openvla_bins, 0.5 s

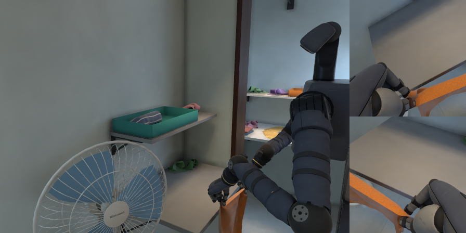R 328 355 1206, -10 96 -26, -88 4 48, 0, tips 14 40 125, 17 52 126, 6 45 63, -10 43 56, -22 42 51. L 195 349 1028, 24 92 31, 82 -2 -57, 0, tips 15 -44 124, 16 -54 126, 6 -45 63, -10 -43 56, -22 -42 51. Base. Camera 1419, 0 -98 -21

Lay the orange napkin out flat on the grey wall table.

117 97 132 142 117 120 0 128 128 128 128 128 128 128 128 128 128 128 128 128 128 128 125 130 127 127 125 128 0 128 128 128 128 128 128 128 128 128 128 128 128 128 128 128 128 128 128
